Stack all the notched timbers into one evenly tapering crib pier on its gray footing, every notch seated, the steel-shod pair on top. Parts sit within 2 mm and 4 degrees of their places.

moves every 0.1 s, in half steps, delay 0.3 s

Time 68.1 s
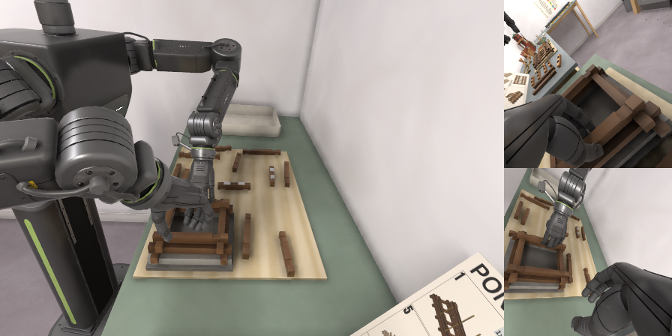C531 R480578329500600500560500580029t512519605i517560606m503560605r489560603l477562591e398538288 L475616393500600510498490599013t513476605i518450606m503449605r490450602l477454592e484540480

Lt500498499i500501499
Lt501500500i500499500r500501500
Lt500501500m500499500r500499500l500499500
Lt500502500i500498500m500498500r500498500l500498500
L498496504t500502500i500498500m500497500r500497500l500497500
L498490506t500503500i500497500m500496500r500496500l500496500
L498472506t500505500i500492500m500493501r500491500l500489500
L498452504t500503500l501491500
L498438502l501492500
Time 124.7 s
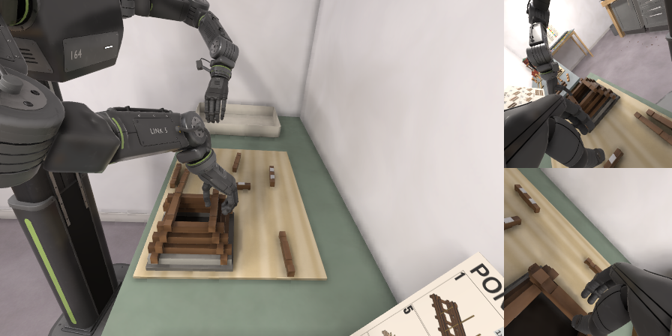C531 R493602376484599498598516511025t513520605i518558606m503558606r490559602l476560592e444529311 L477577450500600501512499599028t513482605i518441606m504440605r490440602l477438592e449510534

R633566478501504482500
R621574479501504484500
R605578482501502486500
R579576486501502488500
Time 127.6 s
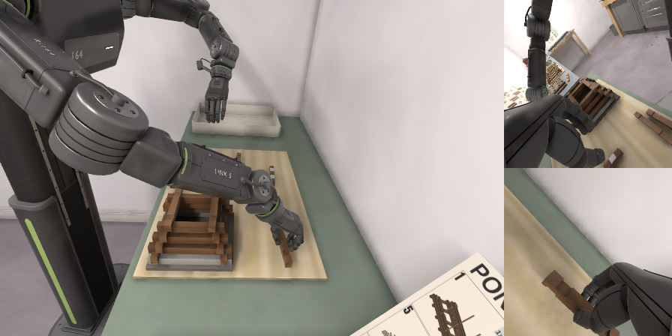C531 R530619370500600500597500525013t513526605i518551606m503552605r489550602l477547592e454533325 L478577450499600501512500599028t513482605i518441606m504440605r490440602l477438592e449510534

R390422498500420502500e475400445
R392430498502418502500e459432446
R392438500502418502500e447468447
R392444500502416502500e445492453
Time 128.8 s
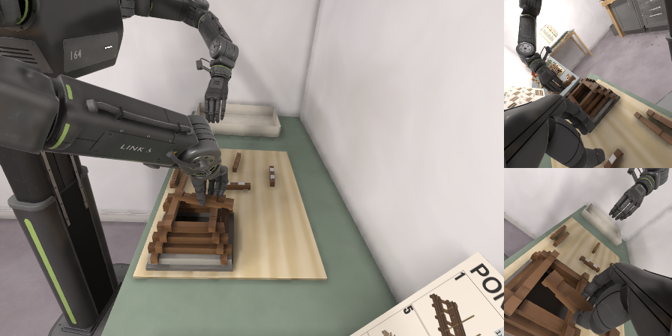C531 R481594368500600499500501600013t513525604i518551606m503552605r489550602l477547592e436515300 L477577450500600501512499599028t513482605i518441606m504440605r490440602l477438592e449510534

hold
hold
hold
hold
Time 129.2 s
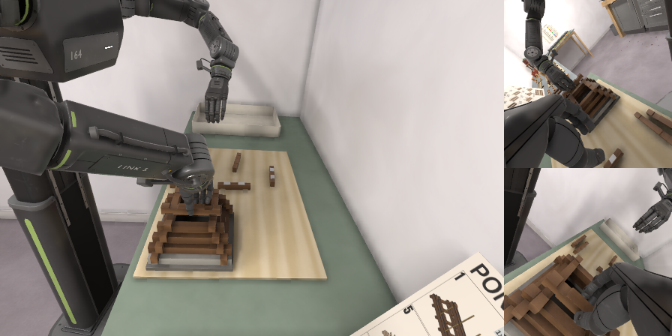C531 R477600368500600500489500599013t513525604i518551606m503552605r489550602l477547592e437518301 L477577450500600501512499599028t513482605i518441606m504440605r490440602l477438592e449510534

R496504500498502498500
R496510500496502498500
R496516500496502498500
R498518500
R498518500e508506506
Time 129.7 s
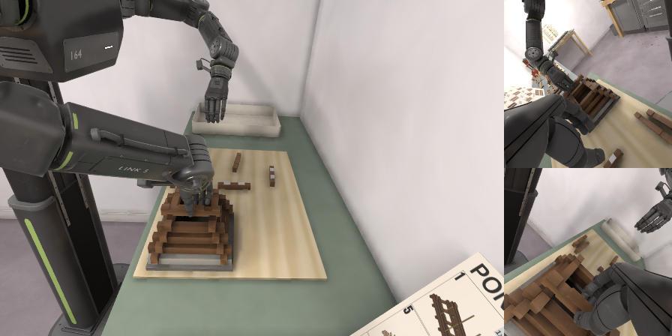C531 R476601368500600499489501599013t513525604i518551606m503552605r489550602l477547592e437518301 L477577450500600501512499599028t513482605i518441606m504440605r490440602l477438592e449510534

R500514500e510502507
R498510500
R498504500
hold
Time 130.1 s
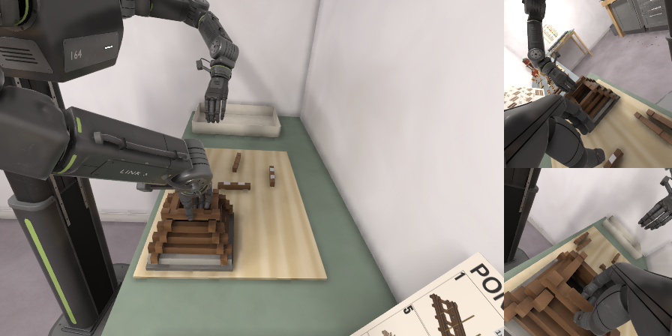C531 R476604368501600498490502599013t513525604i518551606m503552605r489550602l477547592e438519302 L477577450500600501512499599028t513482605i518441606m504440605r490440602l477438592e449510534

hold
Rt500503500i500498500r500499500 L488494499502510498500t500499500m500501500r500501500
Rt501500500i500499500r500499500 L480492499504522498500
Rt500499500i500501500m500501500r500501500l500501500 L464506498506540498500
Rt500498500i500502500m500502500r500502500l500502500 L452528497508556498500
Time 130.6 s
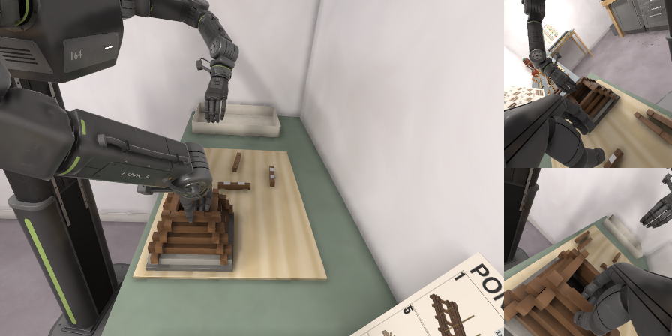C531 R476605368501600498490502599013t513525604i518551605m503552605r489550602l477547592e438519302 L477577450500600501512499599028t513482605i518441606m504440605r490440602l477438592e449510534

R498498498t500498500i500503500m500503500r500503500l500503500 L442550497510568497500
R498492496t500497500i500503500m500504500r500504500l500504500 L438564496510574495500
R498472494t500496500i500507500m500506501r500508500l500509500 L436572496510576493500e549524457
R499450488500502500500l500508500 L434580496510576493500e549530453
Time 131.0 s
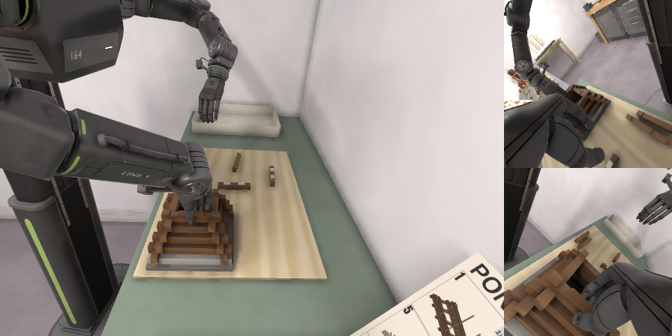C531 R476605368501600498490502599017t513523605i518552606m503553605r489551602l477548592e438519302 L472579450501600504534496594027t513481605i518441606m504441605r490441602l477438592e452512531

R498430464500504500500m500503500l500508500 L434584498509576490500e547536447
R500418436500508500500l500506500 L434590498509576490500
R499416406500512500500 L434596498507576488500
R500420386502514500500 L434600498507576488500
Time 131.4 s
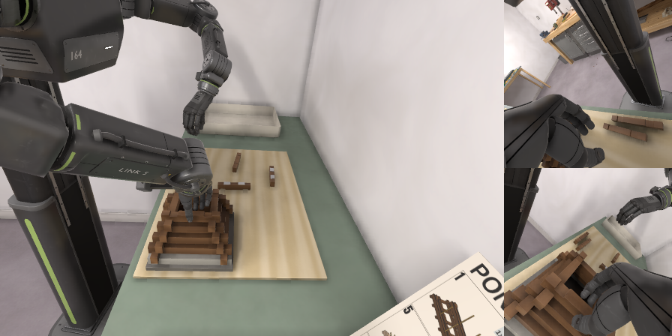C531 R477600367501600498490502599027t513520605i518559606m503559606r489559602l477557592e436515300 L462592449508599508570489571027t513481605i518441606m504441605r490441602l477438592e460517524

R501426374502514500500 L438604498505572488500
R501434368502514502500 L444604501503566488500
R502442364502516502500 L456594502501552490500
R502448364502516502500 L468576502500536494500
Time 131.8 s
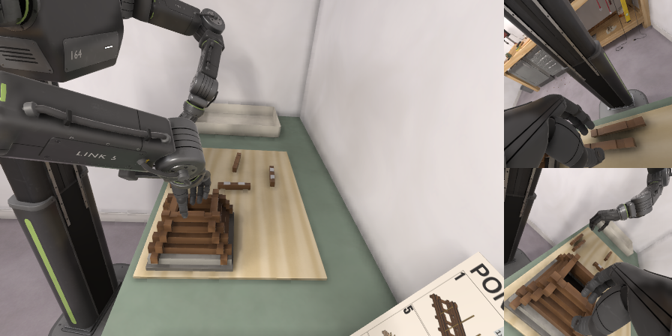C531 R477587352501600498497502600028t513519605i518560606m503559605r489560602l477561592e422510293 L452608449518598507592481535027t513481605i518441606m504441605r490441602l477438592e466526514

R501460368500516500500 L480550503500520496500
R501474376500514500500
R500496400500512500500e488492495
R500512426500508500500e502498500 Le504498496
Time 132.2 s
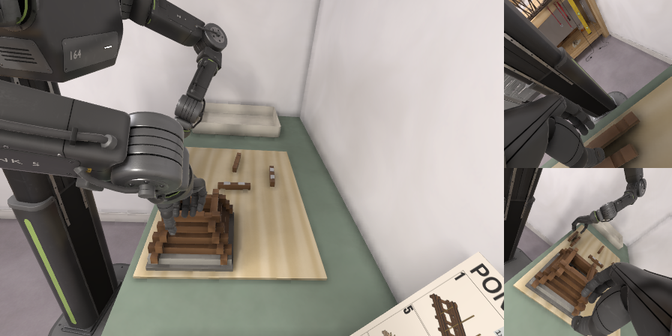C531 R478577330500600500505500600028t513519605i518560606m503559605r489560602l477561592e411507289 L446623448523597502597477507027t513481605i518441606m504441605r490441602l477438592e467534507

R500516458
R499510480
hold
hold
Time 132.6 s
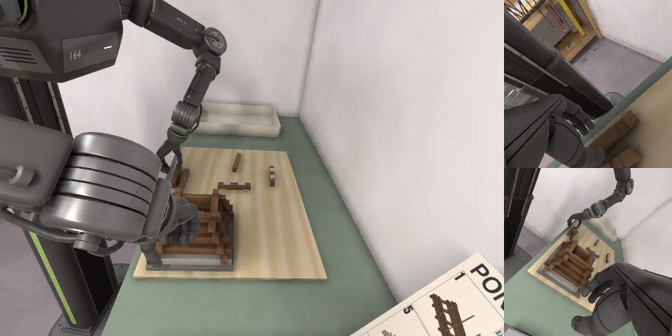C531 R478577314500600500511499599028t513519605i518560606m503559605r489560602l477561592e410507289 L445625449524597501597476505027t513481605i518441606m504441605r490441602l477438592e468535506

hold
hold
hold
R500498504 L500500504
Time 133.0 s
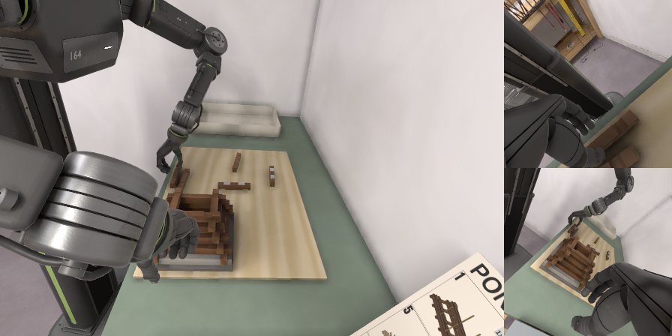C531 R478578312500600500512500599028t513519605i518560606m503559605r489560602l477561592e410507289 L445625449524597501597476505027t513481605i518441606m504441605r490441602l477438592e468535506

R500498506 L500500506
hold
L500500504
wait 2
L500518502
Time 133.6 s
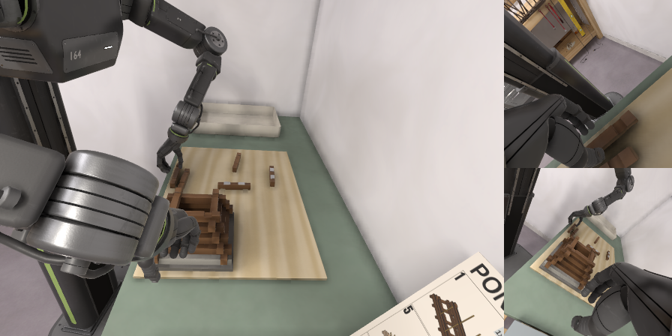C531 R479578312500600500512500599028t513519605i518560606m503559605r489560602l477561592e410507289 L445625449524597501597476505027t513481605i518441606m504441605r490441602l477438592e468535506

L500536500t500496500i500504500m500502500r500503500l500503500
L500540502t500494500i500507500m500505500r500506500l500505500
L498534502t500494500l500505500
L498520502t500495499i500507499m500505500r500506500l500505500
Lt500495499i500507499m500505500r500506500l500505500
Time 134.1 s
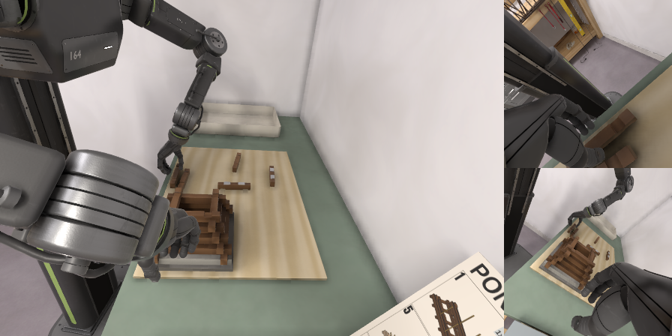C531 R479578312500600500512500599028t513519605i518560606m503559605r489560602l477561592e410507289 L445628449524597501597476505024t513479605i518443606m504442605r490442602l477440592e467537505

Lt500499500i500502500m500505500r500506500l500505500
Lt499500500m500505500r500502499l500505500
Lt500496499i500502499m500499500r500502499l500506500
L500496502i500503499l500504500
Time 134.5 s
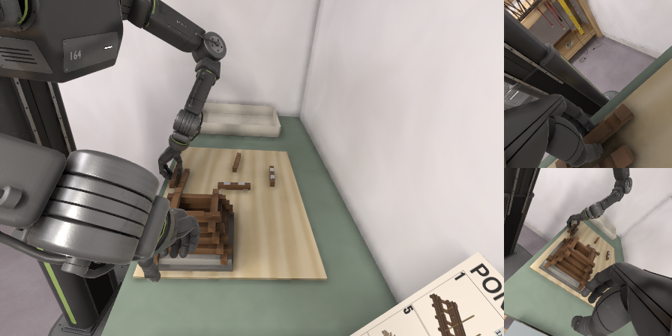C531 R478578312500600500512500599028t513519605i518560606m503559605r489560602l477561592e410507289 L445631449524597501597476505014t513475605i518449606m504448605r490449603l477446592e467538504

L500478502i500502500
L500454498500498500500
L509428478500484502500
L521412455498468502500
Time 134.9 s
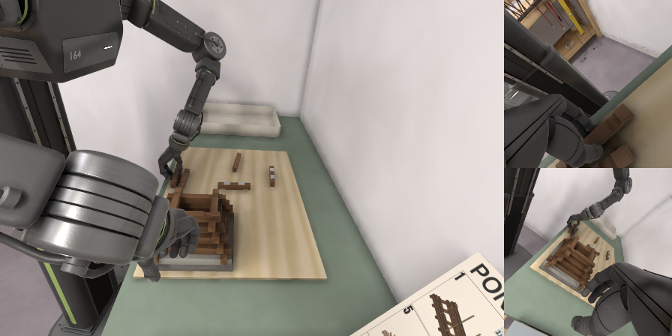C531 R479578312500600500512500599028t513519605i518560606m503559605r489560602l477561592e410507289 L445631449524597501597476505014t513476605i518449606m504448605r490451602l477452592e467538504

L534410430498450504500
L543418410498436506500e523476477
L550428397498428508500
L554438393498424508500
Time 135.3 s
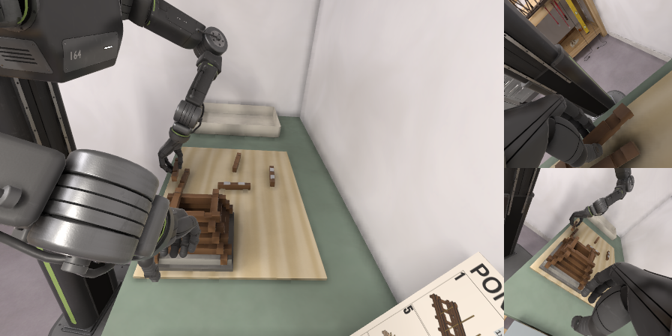C531 R478578312500600500512500599028t513519605i518560606m503559605r489560602l477561592e410507289 L448620445523597503596477515014t513475605i518449606m504448605r490451602l477453592e469533506

L552444391496422508500
L552450393494422506500
L552454393494422506500
L552458393492422504500
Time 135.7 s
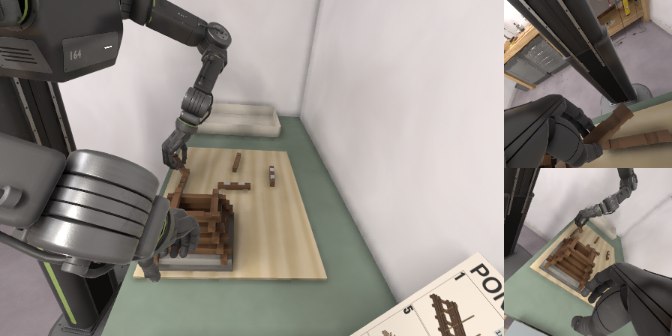C531 R479578312500600500512500599028t513519605i518560606m503559605r489560602l477561592e410507289 L456608428516598511583480552014t513475605i518449606m504448605r490451602l477453592e473531500

L552462395492422504500
L552468395492422504500e513510445
L550476401492426502500
L547486407492430500500
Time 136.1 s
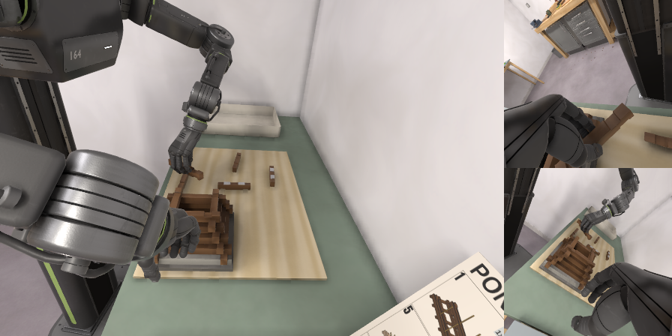C531 R478578312500600500512500599028t513519605i518560606m503559605r489560602l477561592e410507289 L464601411508599514554484583014t513475605i518449606m504448605r490451602l477453592e475532493

L538502424492444500500
L527516443494458500500
L516518467496474500500
hold
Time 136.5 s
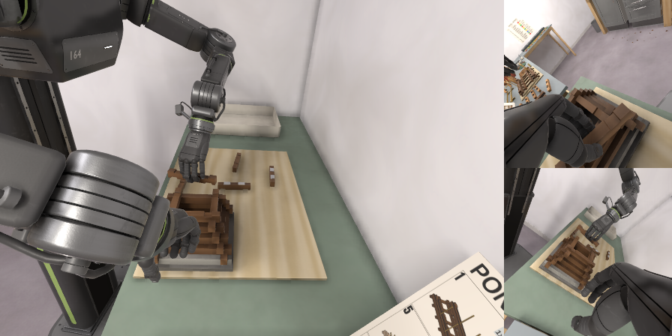C531 R479578312500600500512500599028t513519605i518560606m503559605r489560602l477561592e410507289 L473597395501599512516488598014t513475605i518449606m504448605r490451602l477453592e477535483

L500504496498494498500
L498500502
hold
hold
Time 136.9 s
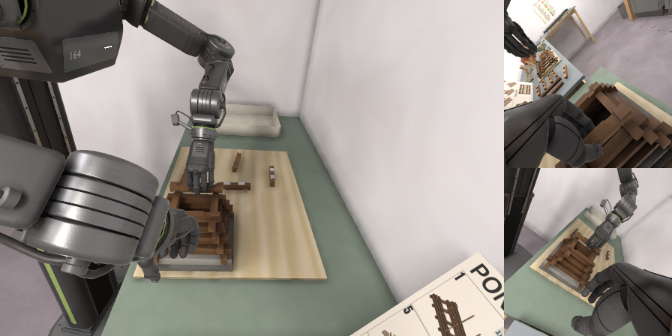C531 R479578312500600500512500599028t513519605i518560606m503559605r489560602l477561592e410507289 L476600389499599510502490599014t513475605i518449606m504448605r490451602l477453592e476538480

L498506502504498502500
L496512500508496504500
L496518500
L498520502506498502500
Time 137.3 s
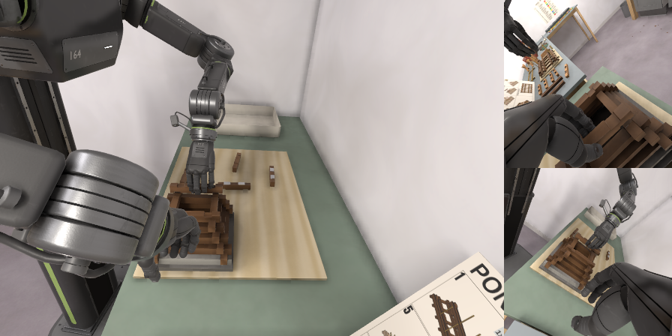C531 R479578312500600500512500599028t513519605i518560606m503559605r489560602l477561592e410507289 L476600389499599510501490599014t513475605i518449606m504448605r490451602l477453592e476538480

L498518504
L498514504
hold
L498504502
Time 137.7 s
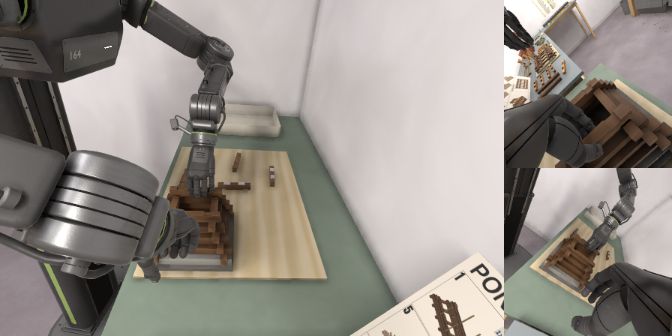C531 R479578312500600500512500599028t513519605i518560606m503559605r489560602l477561592e410507289 L475603388497599514500486599014t513475605i518449606m504448605r490451602l477453592e475539478

hold
hold
Lt500498500i500502499m500501500r500501500
Lt500499500i500501500m500501500r499500500
Lt500501500i500499500m500499500r500499500l500499500
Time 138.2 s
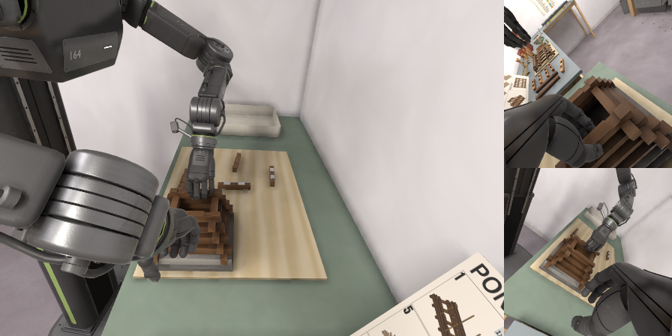C531 R479578312500600500512500599028t513519605i518560606m503559605r489560602l477561592e410507289 L475604388497599514500486599014t513476605i518449606m504449605r489451602l477453592e475540478

Li500498500m500498500r500498500l500498500
L498496504t500502500i500497500m500497500r501497500l500497500
L498490506t500503500i500497500m500496500r500497500l500497500
L498470508t500505500i500492500m500494500r500492500l500493500
L495452512498506500500t500501500i500497500m500499500r500496500l500493500
L486446531496526500500t500502500i500496499m500497500r500494500l500491500
L477452557496546500500t500500499
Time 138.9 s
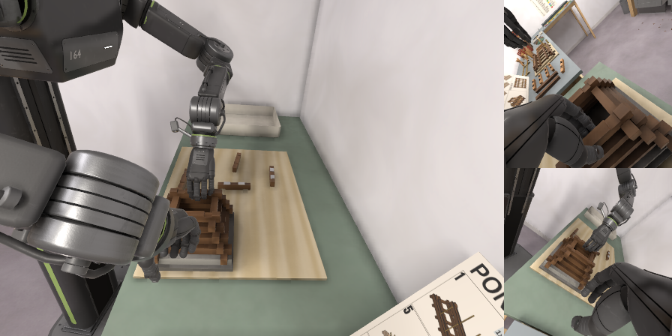C531 R479578312500600500512500599028t513519605i518560606m503559605r489560602l477561592e410507289 L475603389497599514500486599022t513479605i518444606m504444605r490446602l477448592e475539478

L468474578494564500500l500496500
L465496590494572502500
L463516594494576502500
L463526594494578504500
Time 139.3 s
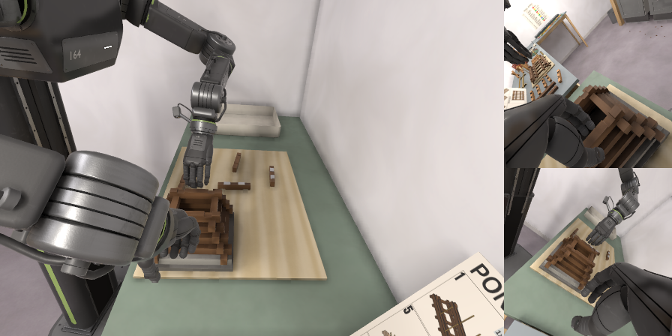C531 R479578312500600500512500599028t513519605i518560606m503559605r489560602l477561592e410507289 L473596396501599512519488597026t513480604i518441605m504441605r490441602l477439592e477534486

L461536594494578504500e485498545
L461542594494580506500t500500501
L461548594494580506500
L463554596494580506500
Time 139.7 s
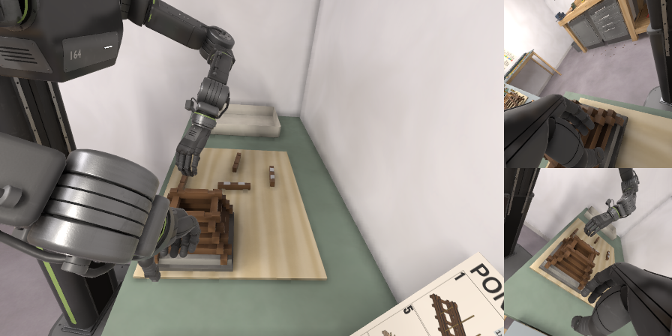C531 R479578312500600500512500599028t513519605i518560606m503559605r489560602l477561592e410507289 L467599411504600508558491581027t513480604i518441605m504441605r490440602l477439592e474533495

L463560596496578506500
L463566596496578508500
L463570592498574508500
L465574584498570508500e490520495
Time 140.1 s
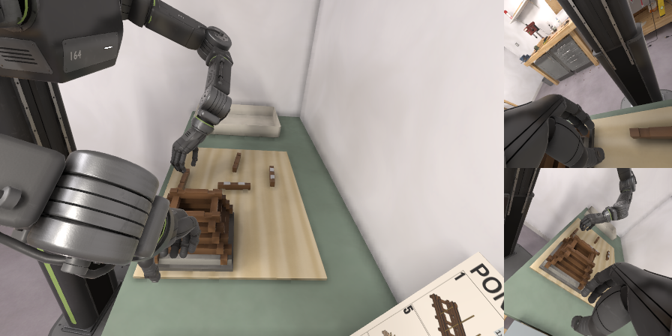C531 R479578312500600500512500599028t513519605i518560606m503559605r489560602l477561592e410507289 L461607425504600502588495548027t513480605i518441605m504441605r490440602l477439592e471534500

L472572567500556506500
L479564549500542504500
L488544529
hold
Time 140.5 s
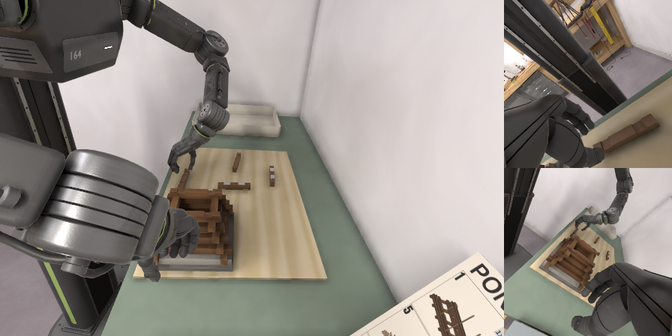C531 R478578312500600500512500599028t513519605i518560606m503559605r489560602l477561592e410507289 L456619438500600500599500511027t513480605i518441605m504441605r490440602l477439592e469538501

L496508508
L498502504
hold
hold
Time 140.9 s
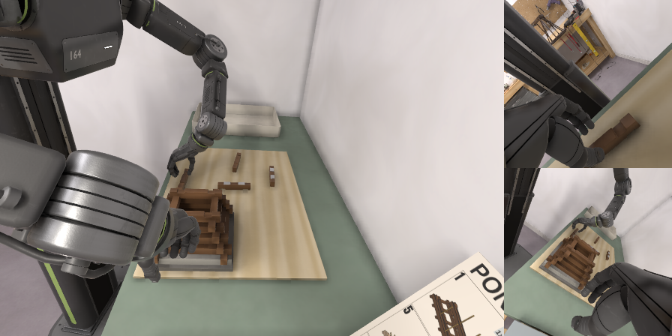C531 R479578312500600500512500599028t513519605i518560606m503559605r489560602l477561592e410507289 L454625442499600500600501501027t513480605i518441605m504441605r490440602l477439592e468540499

L500518500500502498500t500494500i500505500m500505500r500505500l500505500
L500534498
L500540500t500494500i500505500m500505500r500505500l500505500
L498534502500500498500t500494500i500505500m500506500r500506500l500505500
L498520502t500494500i500505500m500506500r500505500l500505500
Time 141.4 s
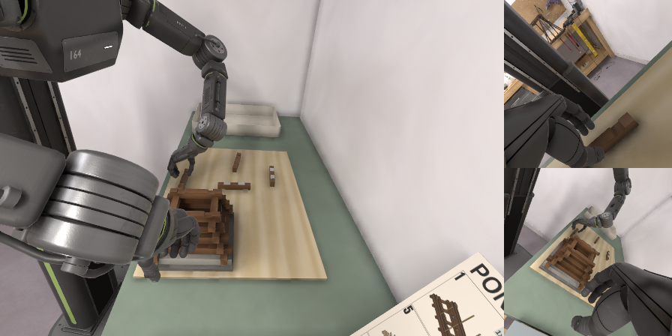C531 R479578312500600500512500599028t513519605i518560606m503559605r489560602l477561592e410507289 L455627442500600500600500500019t513476605i518444605m504444606r490444602l477442592e468541498

Lt500498500i500505500m500503500r500506500l500505500
Lt500495498i500501499m500501499r500501500l500505500
L500498502r500501499
L500478498r500502499
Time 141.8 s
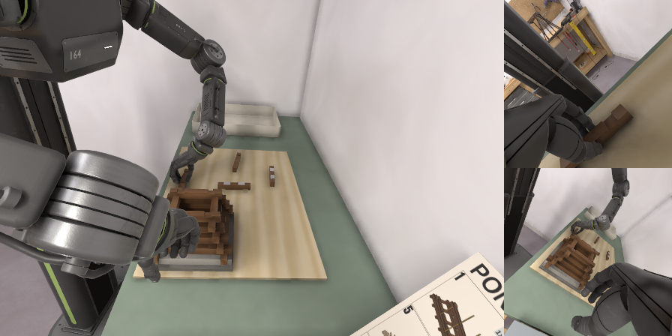C531 R478578312500600500512500599028t513519605i518560606m503559605r489560602l477561592e410507289 L454631442500600500600500500013t513474606i518448606m504448606r489449603l477448592e467544497

L500454492r500501500
L504422472e524464499
L507398452e541446478
L512388427e553436455
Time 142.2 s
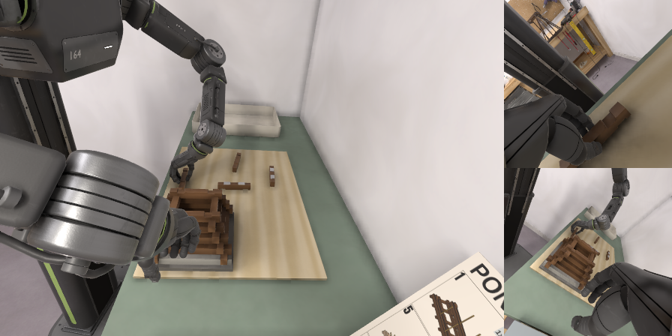C531 R479578312500600500512500599028t513519605i518560606m503559605r489560602l477561592e410507289 L455628441501600500600499500013t513473605i518447605m504448605r489449602l477452592e468542497

L515388407e558430427
L518396389e553438407
L521406379e548436391
L521416371500502500500e537446380
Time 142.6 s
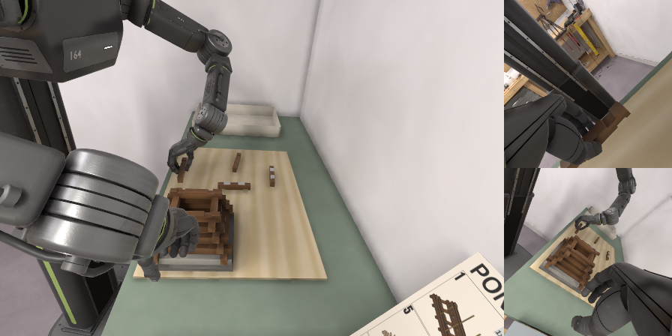C531 R478578312500600500512500599028t513519605i518560606m503559605r489560602l477561592e410507289 L457612431501600500600499500013t513473605i518447605m504448605r489449603l477452592e475533492

L522426365t499496499i500502500r500502499e523460375
L522438361e511468368
L522450357e500470360
L522470359e484496363
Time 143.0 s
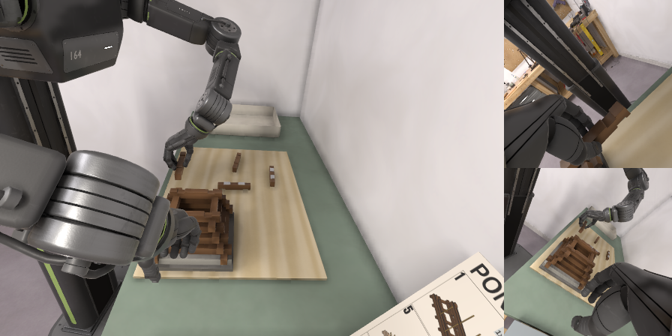C531 R479578312500600500512500599028t513519605i518560606m503559605r489560602l477561592e410507289 L461598410501600501600499499013t513473605i518447605m504448605r489449603l477452592e482524474

L522492367e465530372
L516520399498500500500
L508538434
L504536470
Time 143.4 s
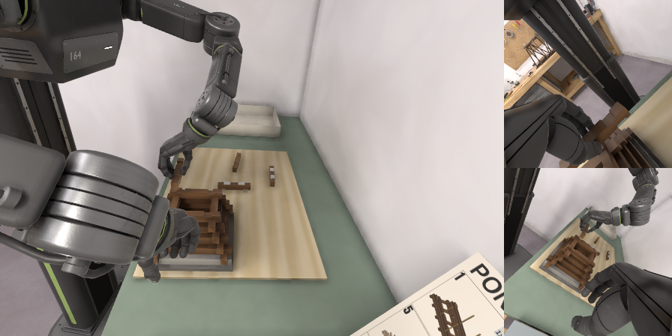C531 R479578312500600500512500599028t513519605i518560606m503559605r489560602l477561592e410507289 L465592387501600501600499499013t513473605i518447605m504448605r489450602l477452592e481522452

L501522490
hold
hold
hold
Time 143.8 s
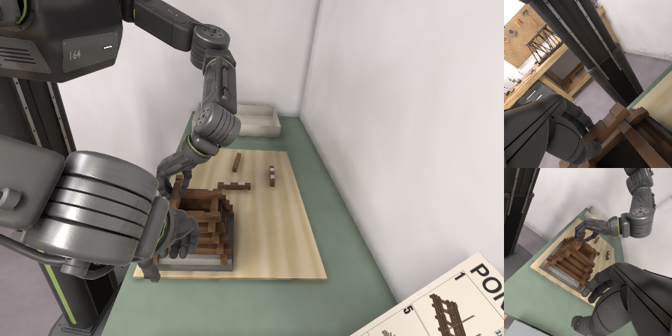C531 R479578312500600500512500599028t513519605i518560606m503559605r489560602l477561592e410506289 L466597378500600501600500499013t513473605i518447605m504448605r489450602l477452592e476528443

hold
L498506502502506504500e493498480
L500512500502510508500e488496465
L502516500e486500465
L500518500500506504500e487502473
